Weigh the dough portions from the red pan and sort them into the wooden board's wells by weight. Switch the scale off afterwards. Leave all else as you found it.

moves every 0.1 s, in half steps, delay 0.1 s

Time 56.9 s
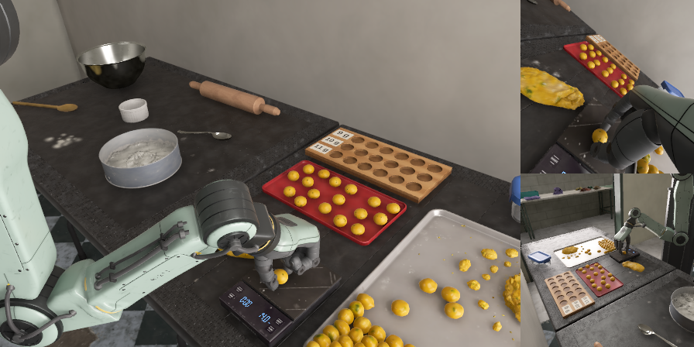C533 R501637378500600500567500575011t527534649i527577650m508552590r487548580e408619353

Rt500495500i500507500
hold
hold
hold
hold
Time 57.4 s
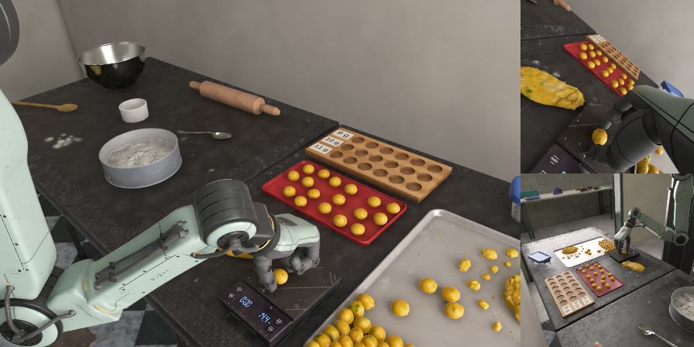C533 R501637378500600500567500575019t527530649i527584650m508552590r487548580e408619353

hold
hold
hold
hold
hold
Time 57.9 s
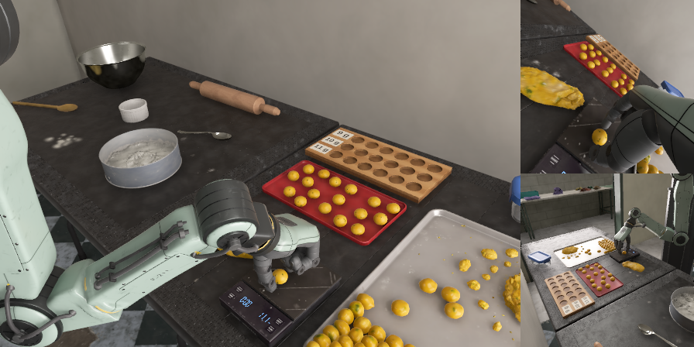C533 R501637378500600500567500575019t527529649i527584650m508552590r487548580e408619353

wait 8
Rt500507500i500491500
hold
hold
hold
hold
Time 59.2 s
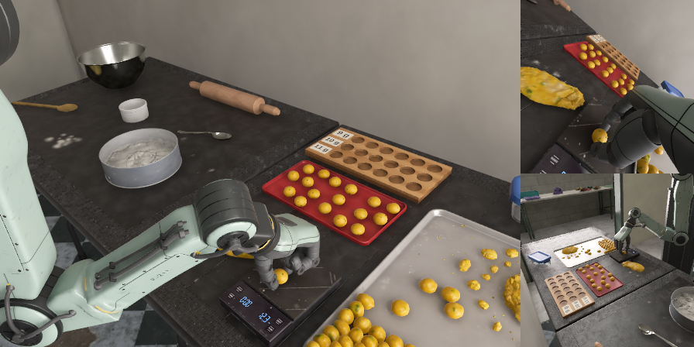C533 R501637378500600500567500575009t527535650i527576651m508552590r487548580e408619353

hold
hold
hold
hold
R500482500
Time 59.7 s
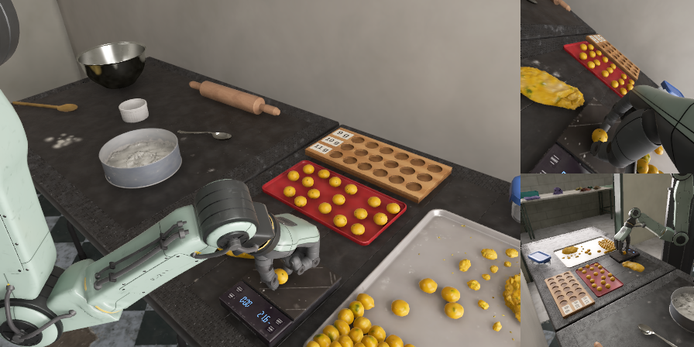C533 R501637378500600500567500575009t527536650i527576651m508552590r487548580e408619353

R500464500
R500460500
R500466500
R500480500
hold
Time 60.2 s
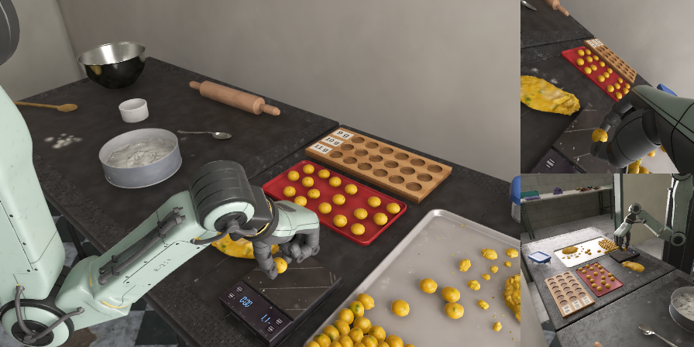C533 R501628378500600500567500575009t527536650i527575651m508552590r487548580e413619353

hold
hold
R507498517
R515496537
R523498558
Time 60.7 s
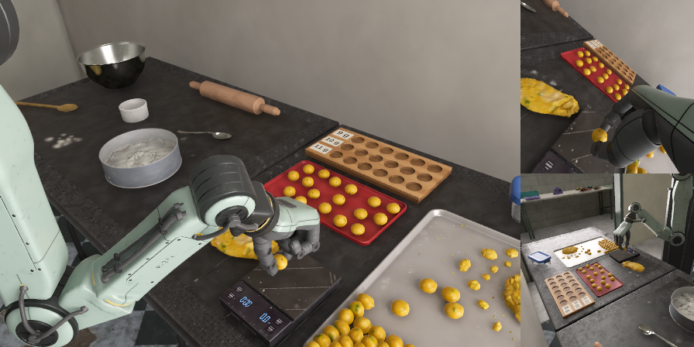C533 R502628380500600500567500575009t527536650i527575651m508552590r487548580e416619353

R529500579500502500500
R535500593
R538498601502502501500
R540498604503504499500
R540500604
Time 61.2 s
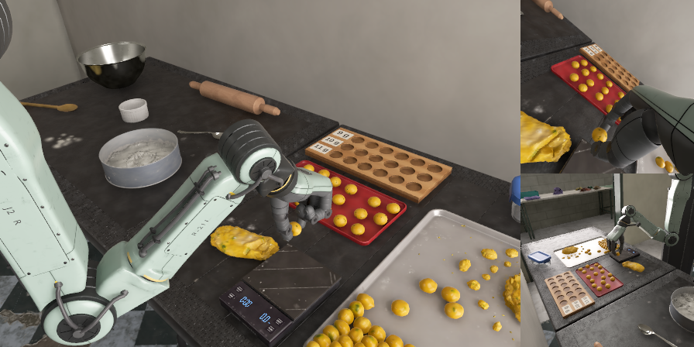C533 R511628404499600499568501573009t527536650i527575651m508552590r487548580e430619356

R539500605503502499500
R540498604503504499500
R540498604
R540500604501502498500
R542500604501504498500
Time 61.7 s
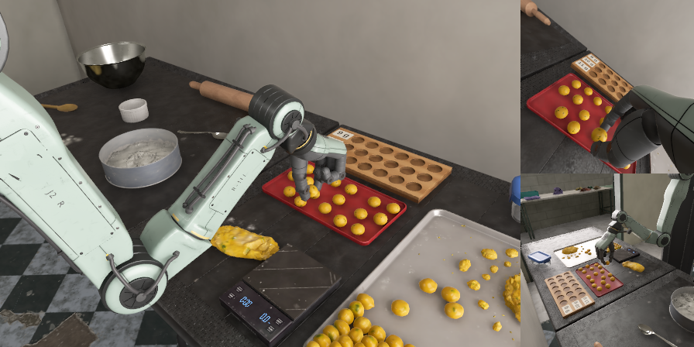C533 R522628433500600499570501571009t527536650i527575651m508552590r487548580e445615370

R540500604
R540498604503502499500
R540498604503504499500
R540500602
R540502602503502499500
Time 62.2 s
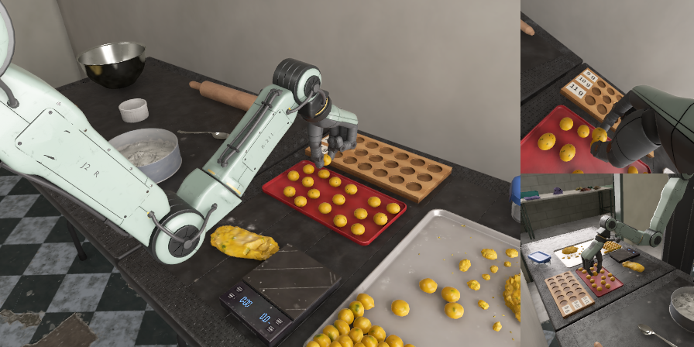C533 R533628461499600499572501569009t527536650i527575651m508552590r487548580e458606388

R538510595
R532518582503502499500
R524532556
R515542532
R506542513
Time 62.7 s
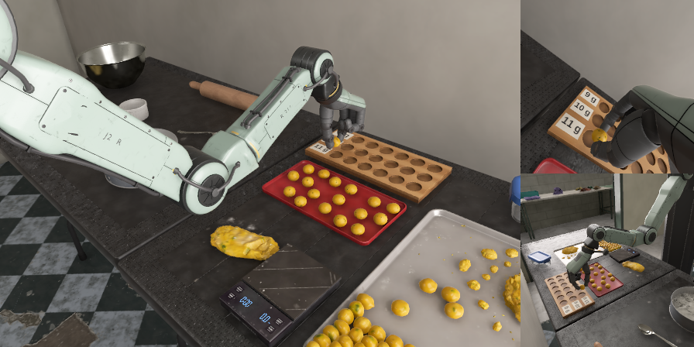C533 R541633483499600499573502568009t527536650i527575651m508552590r487548580e465597399

R503532503
R501518498
hold
hold
hold
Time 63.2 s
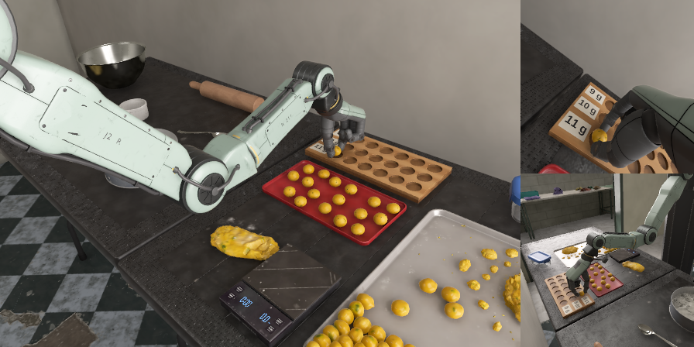C533 R542639484500600500573500568009t527536650i527575651m508552590r487548580e465597399

hold
Rt500493499i500508499
hold
Rt500494500
Ri500503500
hold
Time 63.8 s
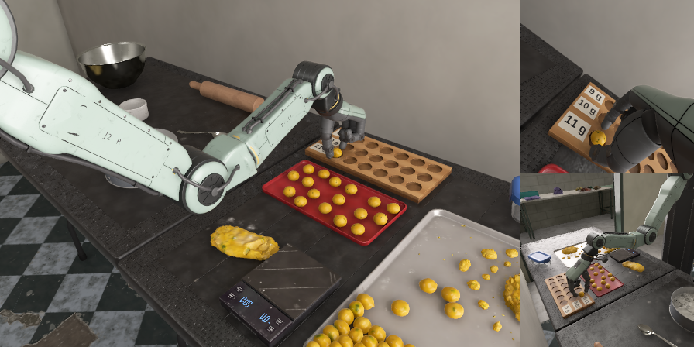C533 R542639484500600500573500568020t527529649i527583650m508552590r487548580e465597399

hold
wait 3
R500486500
R499470497
R489456484500496500500
R473452466500490500500
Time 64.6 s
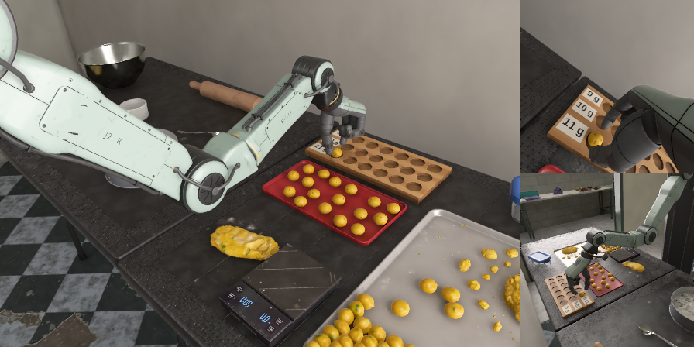C533 R541633482500600500572500569020t527529649i527584650m508552590r487548580e464598398

R457464444500484500500
R446480428500480500500
R441496422497478501500
R443508423497478501500
R452520436499482502500
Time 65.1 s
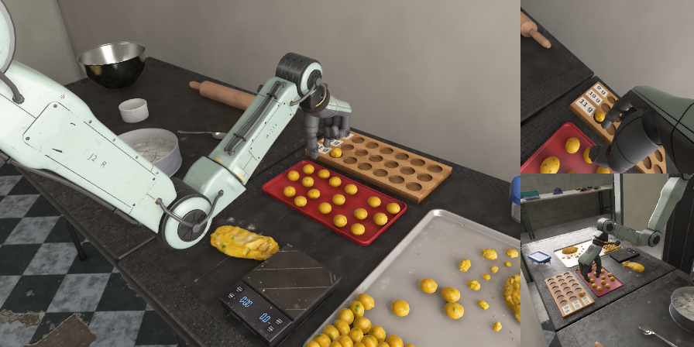C533 R527628464501600501559499581020t527529649i527584650m508552590r487548580e455608384

R464530450499486502500
R478532470497490501500
R490530486497494501500
R497518497
hold
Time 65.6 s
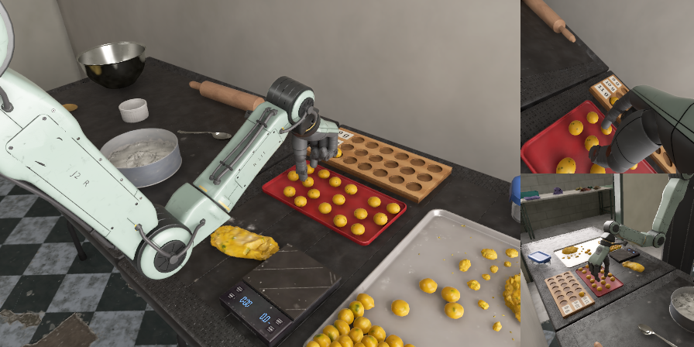C533 R521635456500600500552500585020t527529649i527584650m508552590r487548580e449612377

hold
hold
R500514500
R500530500
R498534499
R500526500
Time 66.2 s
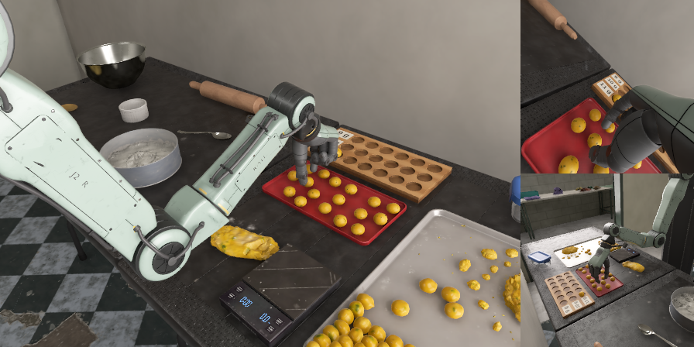C533 R521639456500600500552500585020t527529649i527584650m508552590r487548580e448613376

R500514500
hold
hold
Rt500506500i500493500
hold
Ri500494500
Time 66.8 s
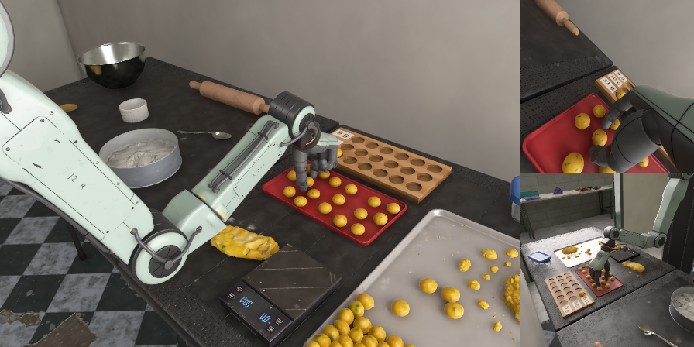C533 R521642456500600500552500585016t527531649i527580650m508552590r487548580e448613376

hold
hold
hold
R500502500
hold
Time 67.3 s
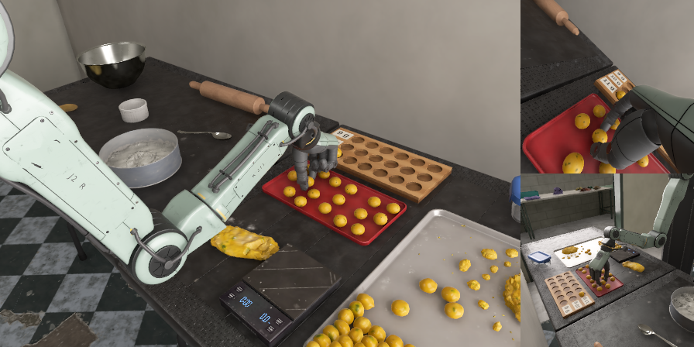C533 R521642456500600500552500585011t527534649i527577650m508552590r487548580e448613376

hold
hold
R500482500
R500464500
R500458500
R500466500
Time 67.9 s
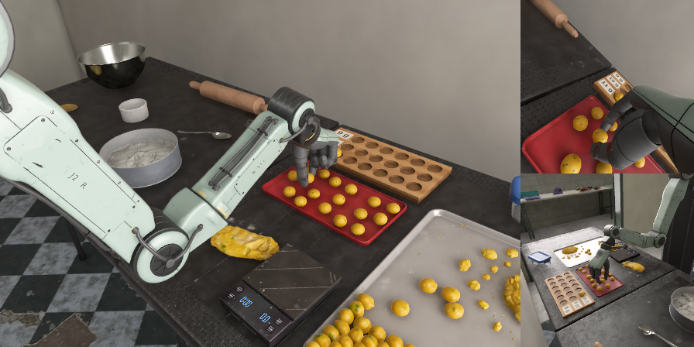C533 R521637456500600500552500585011t527534649i527577650m508552590r487548580e449612377

R500480500
hold
hold
hold
R498488493
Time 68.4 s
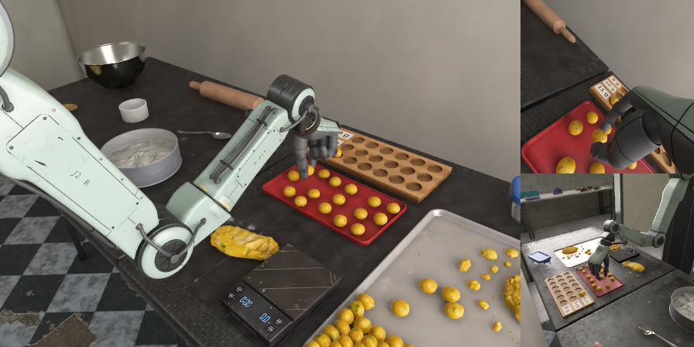C533 R521634456500600500552500585011t527534649i527577650m508552590r487548580e450612378

R495474482500502500500
R489472456
R482478433500504500500
R478488413499506502500
R475496403499506502500
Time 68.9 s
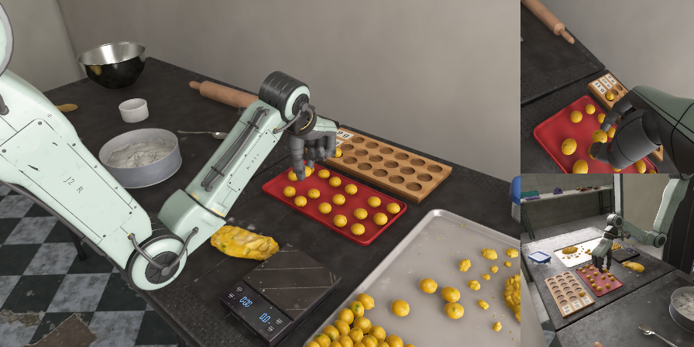C533 R518628442500600500555500584011t527534649i527577650m508552590r487548580e445615371

R476500400499506502500
R474500399497506501500
R474500399498508499500
R475502397498508499500
R474502399497508501500
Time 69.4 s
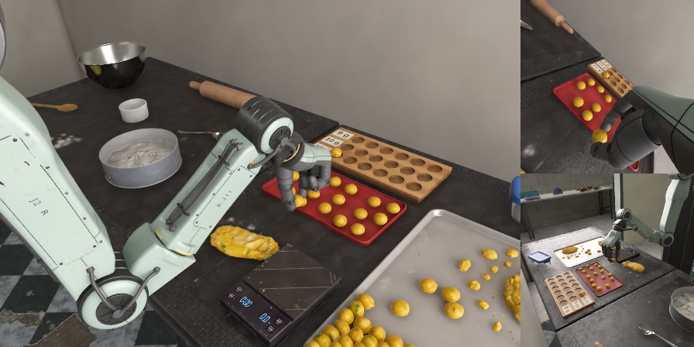C533 R510627414501600501560499580011t527534649i527577650m508552590r487548580e431619358

R476502400497508501500
R476502400499506502500
R475502401497506501500
R477508410497506501500
R479516422497504501500
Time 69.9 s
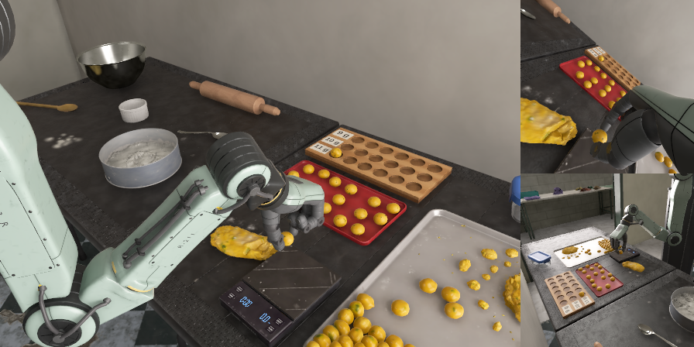C533 R504628388501600501565499576011t527534649i527577650m508552590r487548580e417619353

R486526439497504501500
R491534457
R495534477
R499528491
R499514497
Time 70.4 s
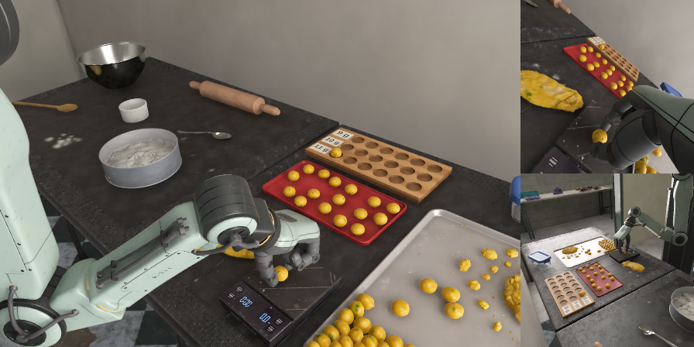C533 R501636378500600500566500575011t527534649i527577650m508552590r487548580e409619353

R500504500
hold
R500500500500502500500
hold
hold
